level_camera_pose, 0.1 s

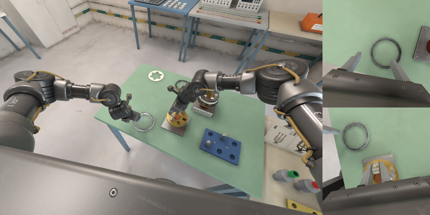R 60 634 426, -35 92 16, 43 1 90, 21. L -162 661 402, 9 91 41, 93 7 -36, 84. Base. Camera 756, 0 82 57, 100 0 0
R515658356465592516543501590021 L459665350509591541593507464084 B500500500

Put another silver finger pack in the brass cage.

R515655356465593516543501590021
